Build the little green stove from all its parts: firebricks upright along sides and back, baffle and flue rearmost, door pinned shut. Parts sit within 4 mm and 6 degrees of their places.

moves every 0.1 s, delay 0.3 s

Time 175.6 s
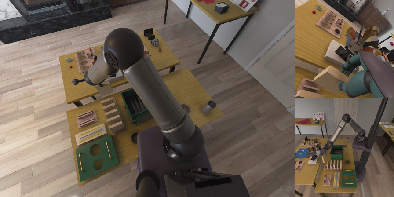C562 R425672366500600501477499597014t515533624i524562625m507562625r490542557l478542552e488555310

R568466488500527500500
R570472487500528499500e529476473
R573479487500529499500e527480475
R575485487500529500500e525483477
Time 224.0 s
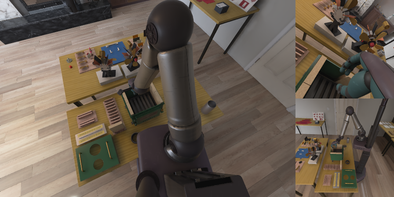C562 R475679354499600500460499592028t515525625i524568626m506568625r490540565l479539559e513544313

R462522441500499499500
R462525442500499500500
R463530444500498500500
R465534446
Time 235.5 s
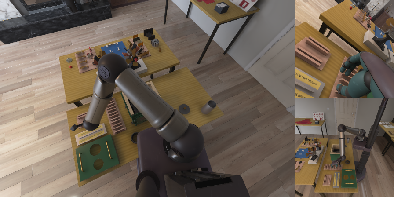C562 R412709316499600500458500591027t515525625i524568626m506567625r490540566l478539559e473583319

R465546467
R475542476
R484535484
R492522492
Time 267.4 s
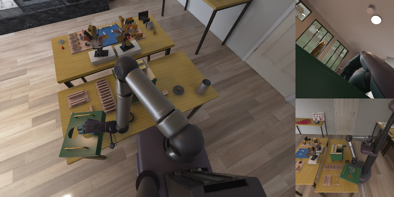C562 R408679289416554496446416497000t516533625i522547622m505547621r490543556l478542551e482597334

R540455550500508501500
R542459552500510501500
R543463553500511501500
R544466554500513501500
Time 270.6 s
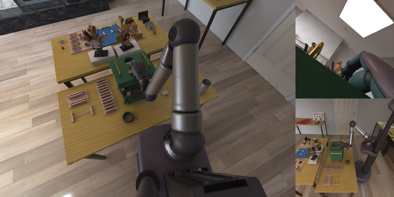C562 R475649384462545581481411541000t515533625i521547622m505547621r490543556l478542551e531567340

R501510498
R501511498m500497498
R501511498
R502511498
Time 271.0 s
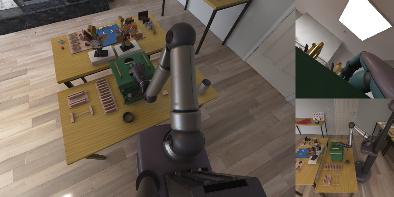C562 R475652384461541583480409536000t515532625i521547622m505547621r490543556l478542551e529572343

R502511498
R502509498
hold
hold
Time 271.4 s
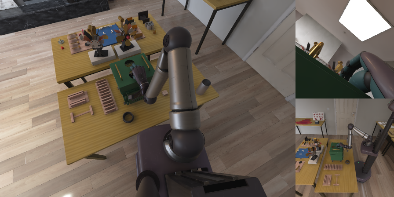C562 R475656385461540583480408535000t515532625i521547621m506547621r490543556l478542551e528578345

hold
R503505495505500501500
hold
Rt503531487
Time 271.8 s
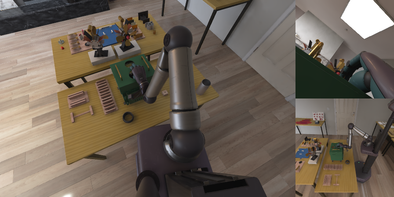C562 R475658385462544581479410539000t515533625i521547622m506548621r490543556l478542551e528576345

R501500499t501516495i500498499m500497499
Rt500499500i500499500m500499500
Rt500498500i500502500m500502500
Rt500496499i500504500m500505500
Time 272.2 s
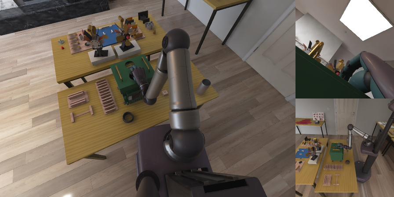C562 R475659384461541583480409536000t515533625i522547622m506548621r490543556l478542551e527580347

R502500498499500500500i501509501m500509501r500499502l500499501
R502500498497500499500t500499499i501510503m500509503r500497503l501497503
R503500497495501499500t499500500i501509503m500508504r500498506l501498505
R503499496493501498500t499501500m500505503r500499504
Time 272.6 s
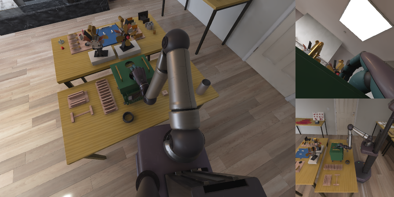C562 R475659385461540583480409535006t516530625i522550622m506551621r490543556l478542551e527580347

R503499496492501498500t499502500i501503501m500503501l500500502
R502498496492500497500t500502500m500502500r500500502l500500502
R502498497492500497500r500500502
R502498496492500497500i500501500r500500502
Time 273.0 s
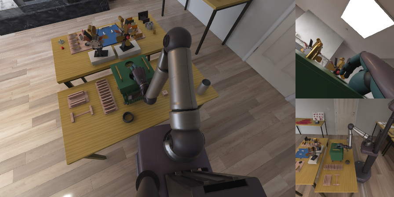C562 R475659384462546581479411540016t515530624i523560625m506561625r490540562l479539556e527578346

R502498496492501498500r500500502l500500502
R502498496492501498500r500500502
R502495496492501497500r500500502
R503491497491500497500l501500501
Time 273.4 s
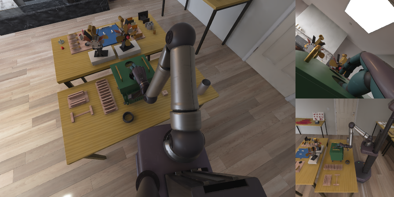C562 R476659383464554577476416548016t515531624i524562625m506562625r490540564l478539557e529573343

R503485497490500496500
R503478497488500495500
R502474496488500495500
R502473496488500495500
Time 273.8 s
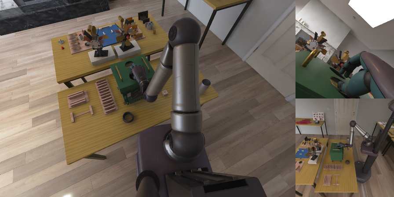C562 R476658382467561572474421555016t515531624i524562625m506562625r490540566l479539559e530567340

R501477496491500496500
R502485497494500497500
hold
R501497499
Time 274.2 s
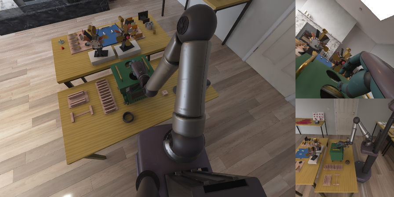C562 R477650381471572562469431566016t515531624i524562625m506562625r490540566l479539559e533550326

hold
hold
hold
R501488499t500488500i500512500m500512500
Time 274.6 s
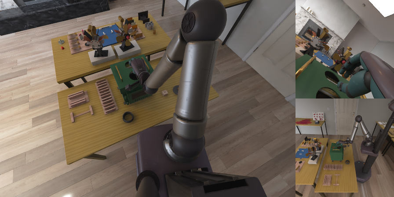C562 R477649381472574560468433567016t515531624i524562625m506562625r490540566l479539559e534547323

R501475498501500500500t500476500i500524500m500524500
R499461491504499502500t500468500i500532500m500531501
R498455481507497504500m500523500
R494463463512492506500
R492476447515486508500
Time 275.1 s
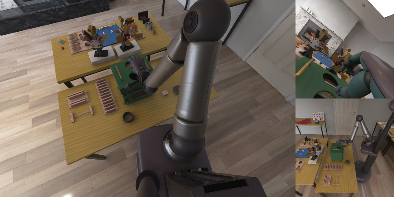C562 R477645381472574561468433567049t515515625i524579626m506579625r490540566l479539559e534545320

R489494435512479507500
R488508431506473504500
R488520433497468498500
R488529438490465492500
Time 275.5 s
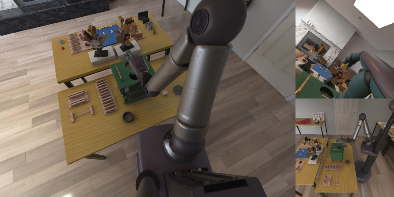C562 R475634370462565566467424556084t515497624i524596625m506596625r490540566l479539559e535539312

R489535445486464485500
R489539452484464479500
R491543459485465475500
R492547464487466472500
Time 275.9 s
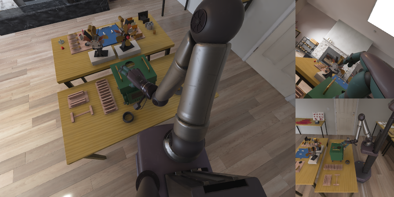C562 R470640349444567549449426543085t515497624i524596625m506597625r490540566l479539559e537541315

R493552469489467470500
R493557472492468469500
R492562476495469469500
R493567479498470470500
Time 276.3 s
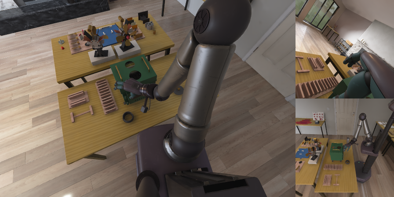C562 R467654335451586517419448528085t515497624i524596625m506597625r490540566l479539559e537539312

R493571483500472474500
R495574486501474477500
R496574489502479483500
R498571493502483488500
